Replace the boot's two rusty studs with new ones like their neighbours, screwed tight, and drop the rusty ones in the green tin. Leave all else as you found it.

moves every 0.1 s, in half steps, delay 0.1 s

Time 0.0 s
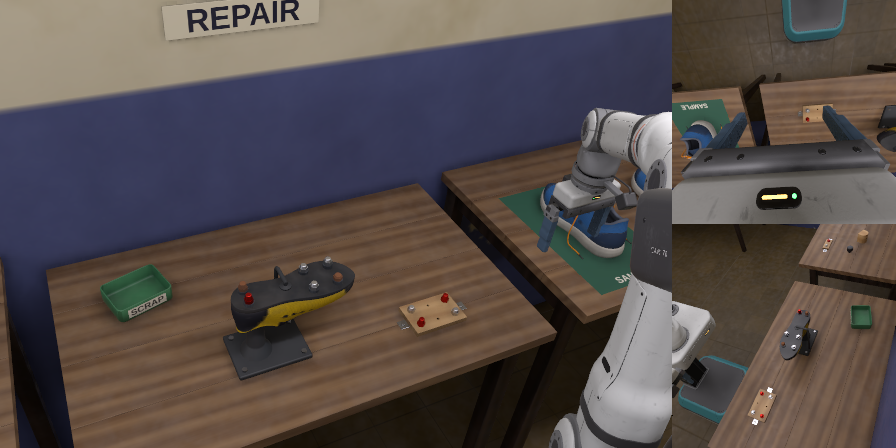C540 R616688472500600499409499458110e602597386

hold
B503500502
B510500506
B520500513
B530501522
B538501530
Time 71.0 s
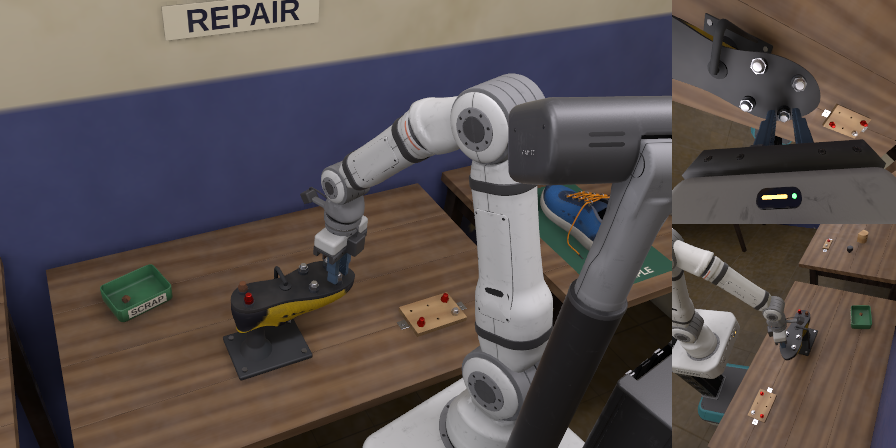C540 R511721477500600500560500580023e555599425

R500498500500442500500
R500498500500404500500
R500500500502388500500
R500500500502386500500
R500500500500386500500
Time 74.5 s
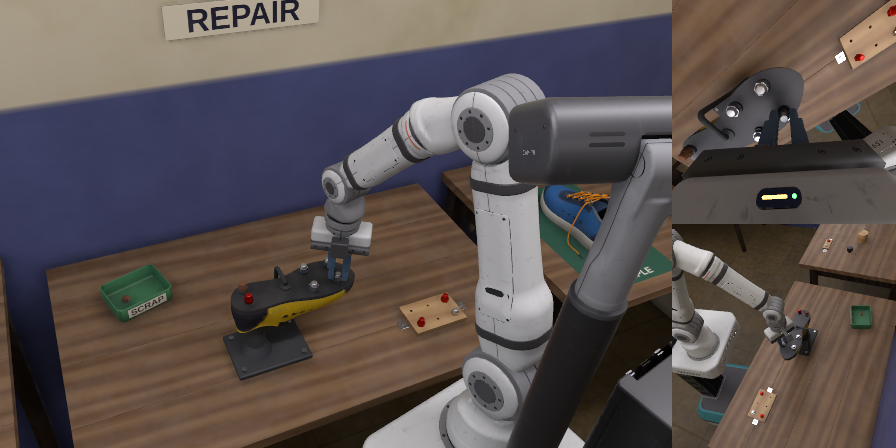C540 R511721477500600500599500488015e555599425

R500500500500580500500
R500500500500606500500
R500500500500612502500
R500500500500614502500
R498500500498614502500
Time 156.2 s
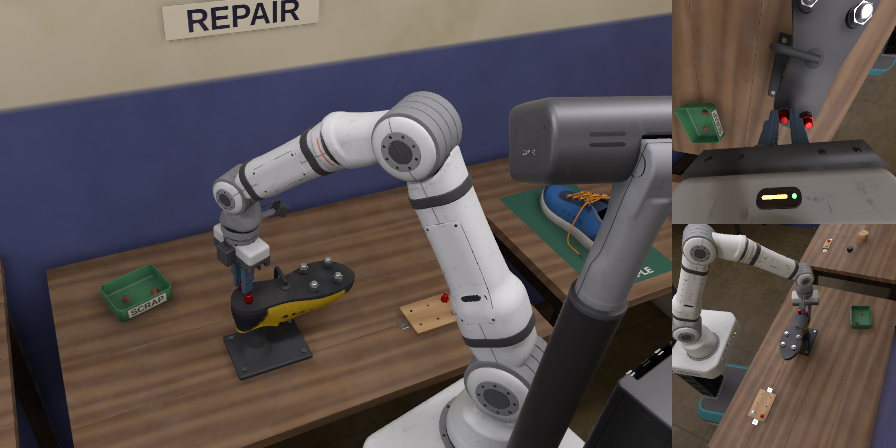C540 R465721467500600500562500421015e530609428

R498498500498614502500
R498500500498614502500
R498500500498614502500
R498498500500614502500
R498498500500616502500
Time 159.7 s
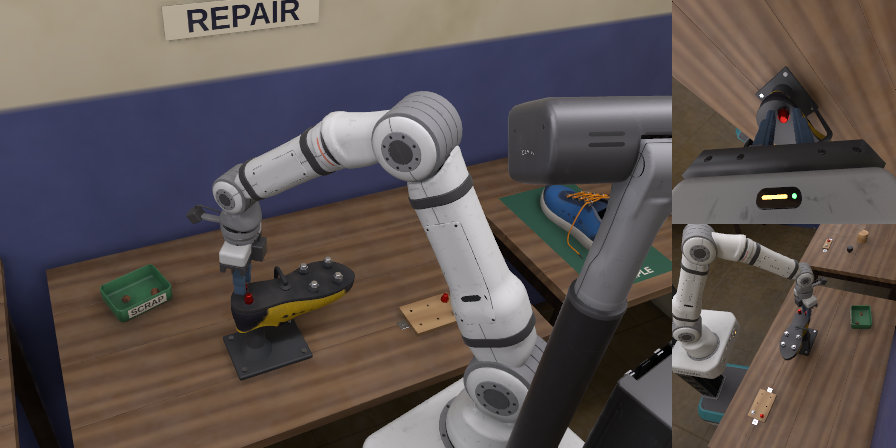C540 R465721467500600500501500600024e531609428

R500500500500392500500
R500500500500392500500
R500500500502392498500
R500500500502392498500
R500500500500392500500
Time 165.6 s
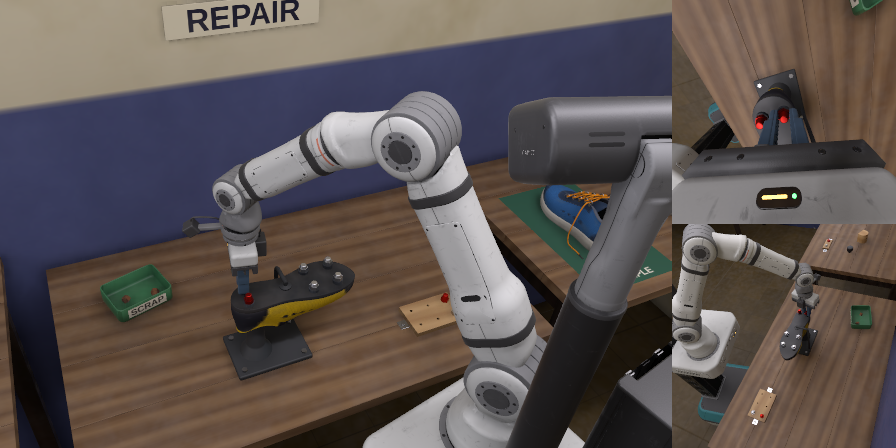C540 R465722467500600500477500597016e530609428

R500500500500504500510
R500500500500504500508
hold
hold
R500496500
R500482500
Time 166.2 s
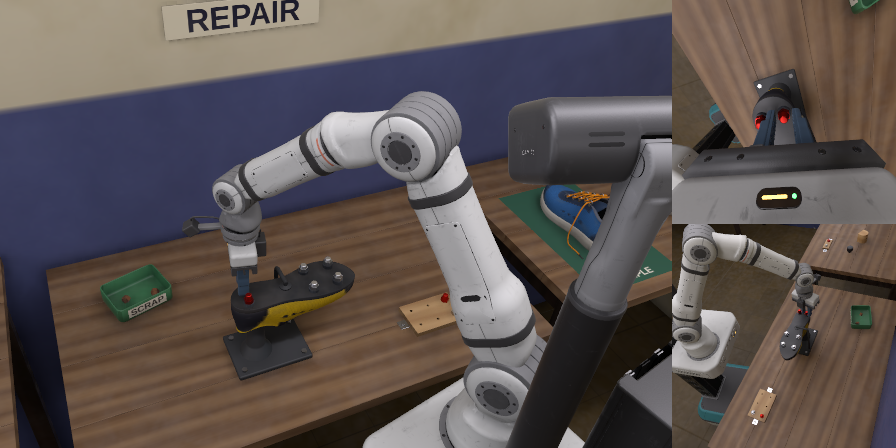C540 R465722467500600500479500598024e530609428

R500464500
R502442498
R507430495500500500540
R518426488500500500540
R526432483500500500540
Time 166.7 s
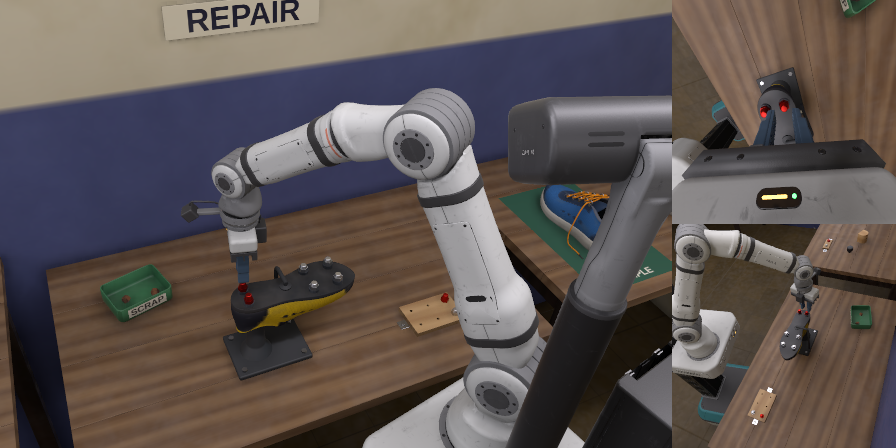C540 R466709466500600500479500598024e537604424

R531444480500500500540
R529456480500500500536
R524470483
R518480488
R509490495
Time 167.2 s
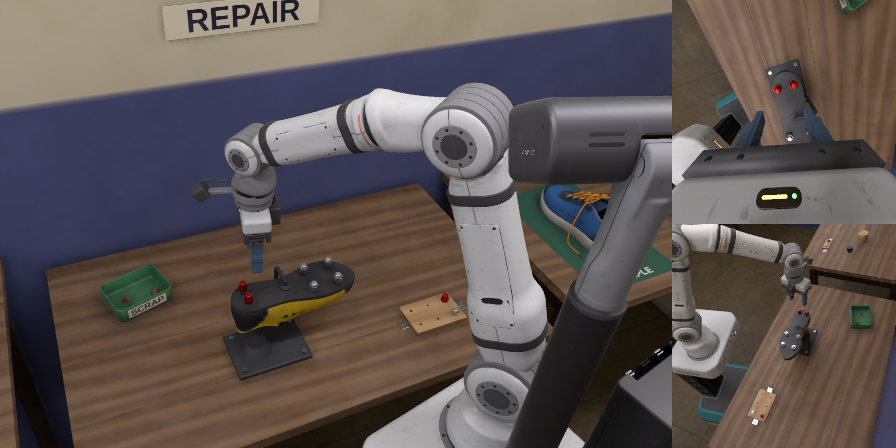C540 R473697462500600500479500598064e546600418

hold
hold
R500500500
hold
hold
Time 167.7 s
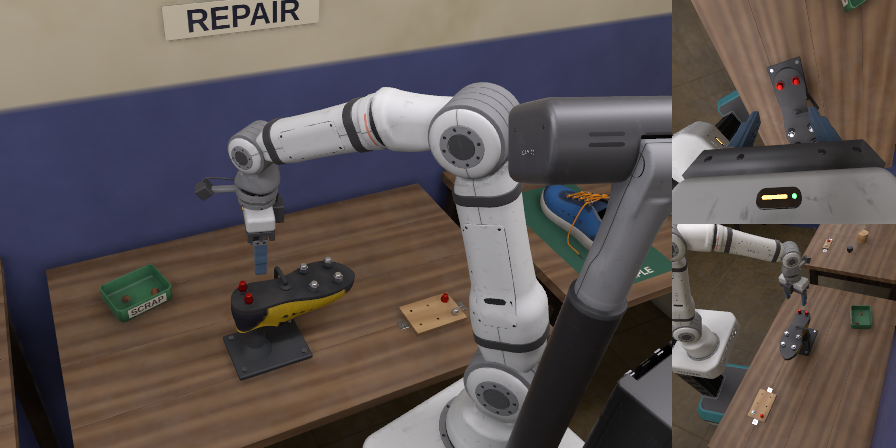C540 R473697461500600500479500598070e547600418

hold
hold
hold
hold
hold
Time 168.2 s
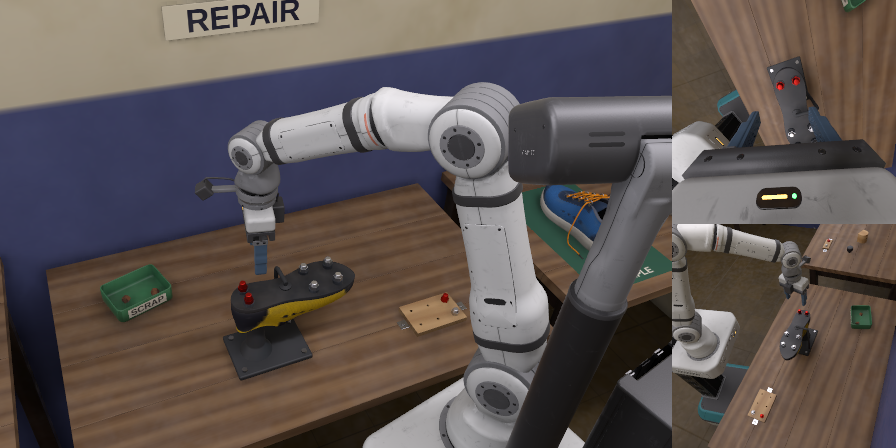C540 R473697461500600500479500598070e547600418

done
